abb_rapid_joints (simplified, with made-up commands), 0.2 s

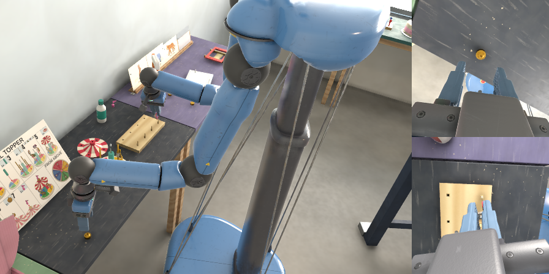R joints 9 -6 102 -20 -100 84, 370 -336 91, -11 -33 -94, -99 10 8, 10. L joints 12 8 89 2 -96 -6, 482 291 92, 2 -3 -100, 9 -100 3, 46. Torso joints 721. Base. Camera 162 1113 1141, -1 -78 -62, -99 -8 12
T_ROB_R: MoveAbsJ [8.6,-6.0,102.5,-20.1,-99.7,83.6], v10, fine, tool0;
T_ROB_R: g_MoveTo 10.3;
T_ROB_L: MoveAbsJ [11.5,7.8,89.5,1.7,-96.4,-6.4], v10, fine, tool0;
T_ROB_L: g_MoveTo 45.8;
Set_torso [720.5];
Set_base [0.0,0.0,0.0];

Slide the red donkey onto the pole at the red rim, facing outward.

T_ROB_R: MoveAbsJ [7.4,-5.1,103.0,-17.6,-101.4,76.2], v100, fine, tool0;
T_ROB_R: g_MoveTo 6.4;
